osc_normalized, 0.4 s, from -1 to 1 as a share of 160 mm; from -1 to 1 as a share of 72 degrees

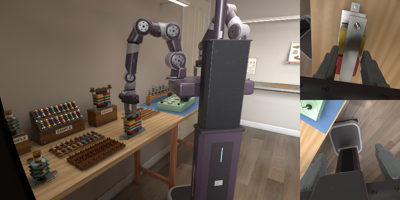R 334 -102 303, 0 0 -100, 0 -100 0, 94. L 40 460 130, 0 0 -100, 72 70 0, 44. Base. Camera -1015 508 498, 95 -15 -26, -15 -99 0

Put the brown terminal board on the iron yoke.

[0.000, 0.000, 0.000, 0.000, 0.000, 0.000, -1.00, 0.014, -0.002, 0.136, -0.006, 0.004, 0.000, 0.07, 0.000, 0.000, 0.000]
